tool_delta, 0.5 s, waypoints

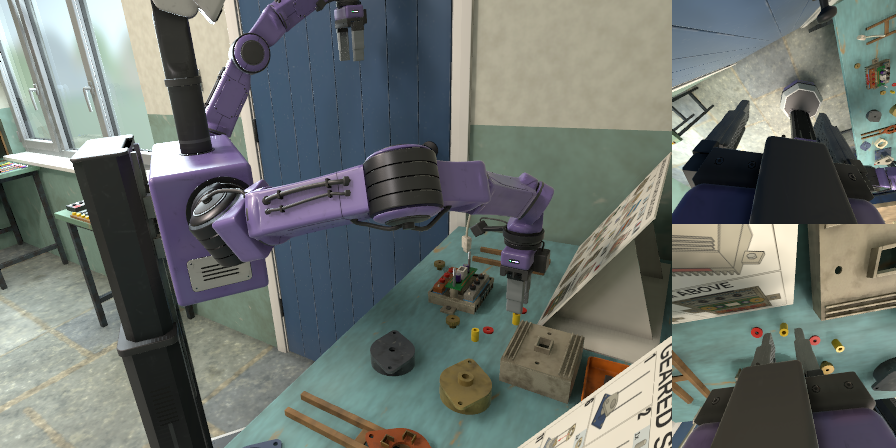R 313 492 750, 0 100 -1, -58 -1 -81, 30. L 39 40 1317, 0 100 0, 34 0 -94, 94. Base. Camera 543, -3 37 93, 100 8 0

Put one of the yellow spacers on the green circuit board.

R500500532500500500500 L500500500 B500500500
